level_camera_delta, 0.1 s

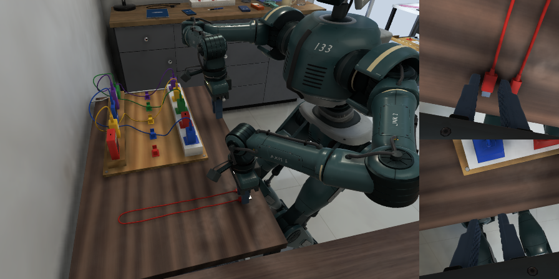R 26 468 734, 8 100 1, -25 1 97, 24. L 96 605 511, 9 100 3, -25 0 97, 25. Base. Camera 614, 0 62 79, 100 0 0

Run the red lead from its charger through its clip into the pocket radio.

L501508500500500500500 B500500500
